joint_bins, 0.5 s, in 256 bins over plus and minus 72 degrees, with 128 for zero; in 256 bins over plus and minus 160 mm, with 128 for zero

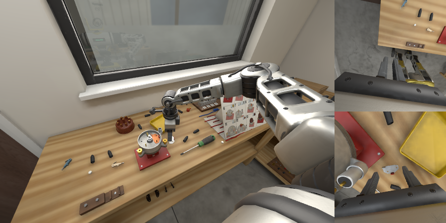R joints 93 44 -115 94 -89 67 -13, 463 -228 52, -1 0 -100, 89 -46 -1, 65. L joints 129 74 -106 123 -69 102 45, 329 300 290, 0 -1 -100, -9 -100 1, 14. Torso joints 479. Base. Head -27 38. Camera 117 -39 505, 71 -35 -61, -45 -89 0

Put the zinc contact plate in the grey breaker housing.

124 126 127 126 126 125 129 150 128 128 128 128 128 128 128 32 128 128 128 128 128 128
